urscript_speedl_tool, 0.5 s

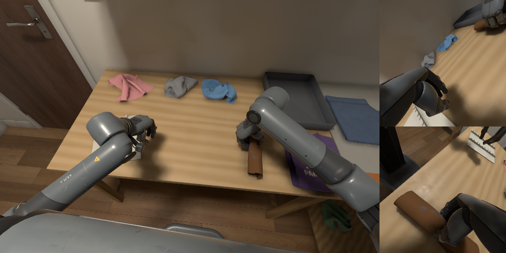R 245 595 335, 50 87 -5, -86 50 9, 24, tips 17 23 124, 25 64 125, 6 64 125, -14 62 121. L -155 559 339, 0 100 1, -40 1 -92, 14, tips 17 -31 124, 25 -62 124, 6 -62 124, -14 -62 121. Base. Head 8 55. Camera 650, 0 82 57, 100 0 0

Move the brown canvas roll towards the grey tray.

speedl(in_tool([0.000, -0.039, 0.054, 0.00, 0.00, 0.00]), a=5) # right
rq_move(231) # right
set_thumb([0.000, 0.000, 0.000]) # right
set_index([0.000, 0.000, 0.000]) # right
set_middle([0.000, 0.000, 0.000]) # right
set_ring([0.000, 0.000, 0.000]) # right
speedl(in_tool([0.000, 0.000, 0.000, 0.00, 0.00, 0.00]), a=5) # left
rq_move(218) # left
set_thumb([0.000, 0.000, 0.000]) # left
set_index([0.000, 0.000, 0.000]) # left
set_middle([0.000, 0.000, 0.000]) # left
set_ring([0.000, 0.000, 0.000]) # left
set_base([0.000, 0.000, 0.000])
set_head([0.00, 0.00])
